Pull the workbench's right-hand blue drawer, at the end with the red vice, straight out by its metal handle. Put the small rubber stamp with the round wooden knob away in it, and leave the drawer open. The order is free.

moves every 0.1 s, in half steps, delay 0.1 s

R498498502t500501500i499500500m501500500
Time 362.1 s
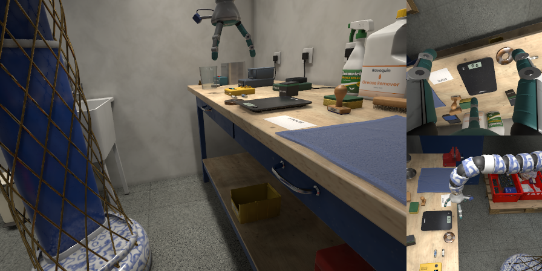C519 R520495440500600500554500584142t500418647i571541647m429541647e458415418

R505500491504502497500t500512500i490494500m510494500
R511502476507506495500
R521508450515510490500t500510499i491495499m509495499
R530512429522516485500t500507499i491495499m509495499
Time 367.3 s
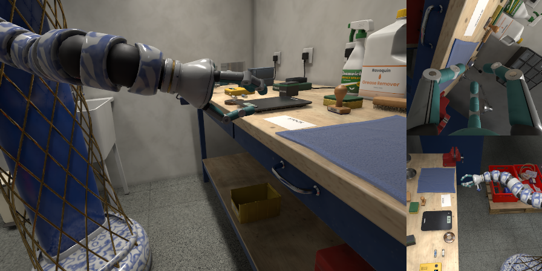C519 R523519360593531520530405506039t500472646i524514647m476514647e411494393

R498548502e500552500
R498550502e500552500
R498550502e500554498
R500550502e500552498
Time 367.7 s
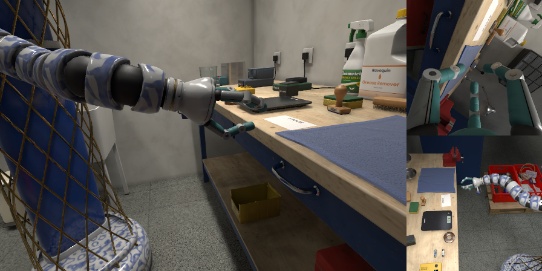C519 R523528360593531520530405506039t500472646i524514647m476514647e411502393

R501548504e500550498
R501544504e502546500
R499548504e500550500
R498548502e500550500
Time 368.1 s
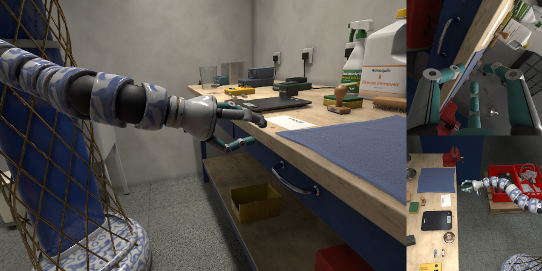C519 R523535360593531520530405506039t500472646i524514647m476514647e411510393

R498548502e500552498
R500546502e502548500
R500550502e502552500
R500554502e502556500
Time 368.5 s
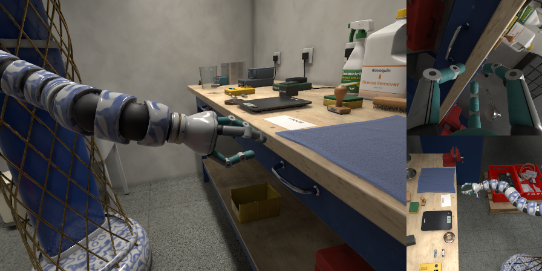C519 R523544360593531520530405506039t500472646i524514647m476514647e411518393

R498556502e500560498
R498556502e500558498
R498554502e500556498
R500550502e500554500
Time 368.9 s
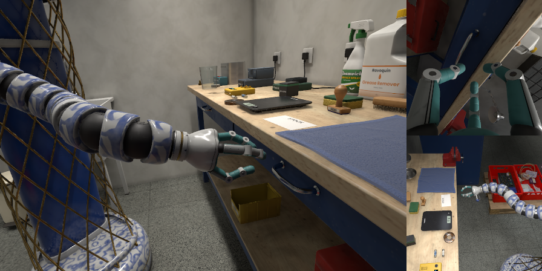C519 R523553360593531520530405506039t500472646i524514647m476514647e411528393

R500544502e502550500
R500534502e502542502
R498522502e502528502
hold
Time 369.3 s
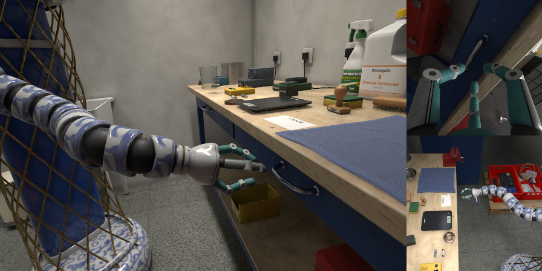C519 R523559360593531520530405506039t500472646i524514647m476514647e411535393

hold
hold
hold
R517504506
R536510511
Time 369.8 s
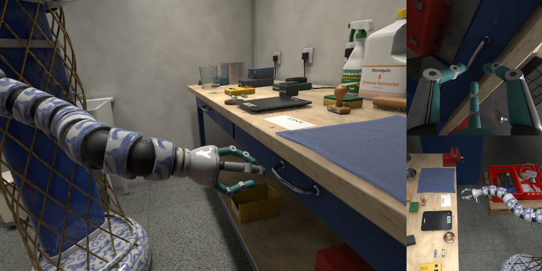C519 R524560360593531520530405506039t500472646i524514647m476514647e411535393

R559518515
R573526517
R575526517
R569524516
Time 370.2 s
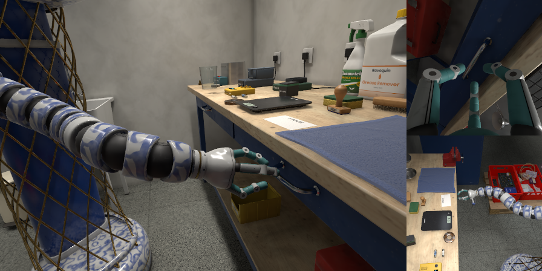C519 R535563362593531520530405506040t500472646i524514647m476514647e415535387

R555520514
R542514508
R523512507
hold
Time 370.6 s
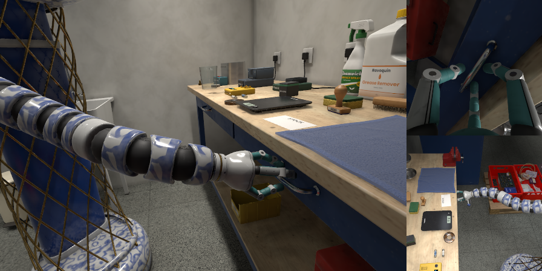C519 R542566364593531520530405506040t500472646i524514647m476514647e418534379

hold
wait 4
R500498500
hold
hold
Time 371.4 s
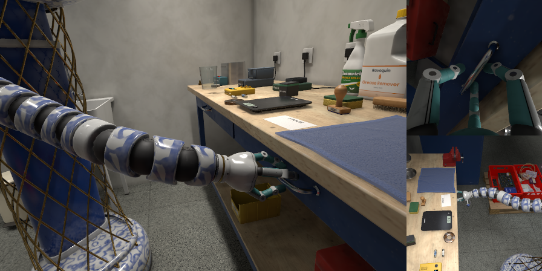C519 R543567364593531520530405506040t500472646i524514647m476514647e418533379

hold
hold
R507500503t500505500i495497500m505497500
R512504502
Rt500505500i495497500m505497500
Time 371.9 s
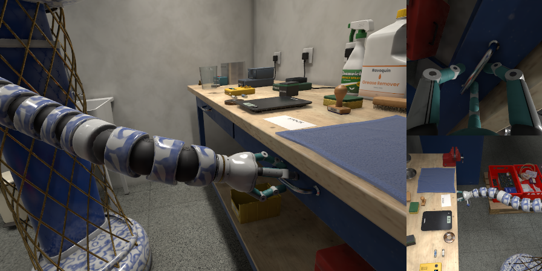C519 R543567364593531520530405506035t500474646i522513647m478513647e418533377

Rt500505500i495497500m505497500
Rt500505500i495497500m505497500
Rt500505500i495497500m505497500
Rt500505500i495497499m505497499
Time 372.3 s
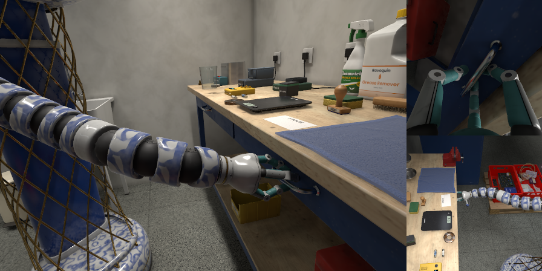C519 R544567363593531520530405506022t500481646i516509647m484509647e419533376

Rt500505500i495497499m505497499
Rt500505500i495497500m505497500
Rt500505500
Rt500505500i496498500m504498500
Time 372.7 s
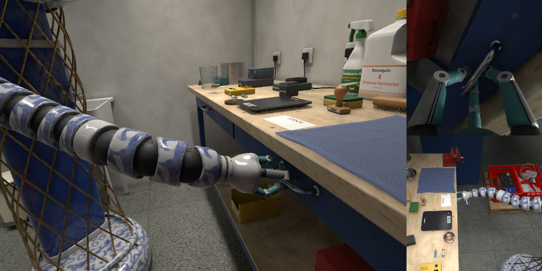C519 R544567363593531520530405506009t500487646i511506647m489506647e419533376

Rt500505500i495497500m505497500
R500498502t500505500i495497500m505497500
Rt500505500i496497500m504497500
Rt500503498i495497497m505497497
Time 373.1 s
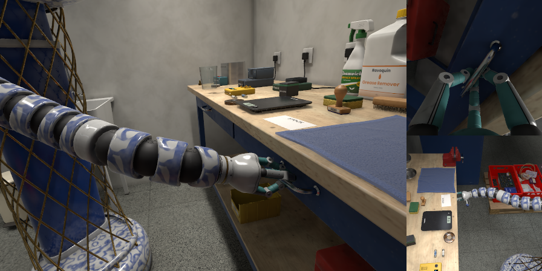C519 R544567363593531520530405506000t500492647i507504648m493504648e419533376

Rt500505498i493496496m507496496
R494498501i493496496m507496496
R490498502t500505498
R482498499
R476498500t500510495i487493493m513493493
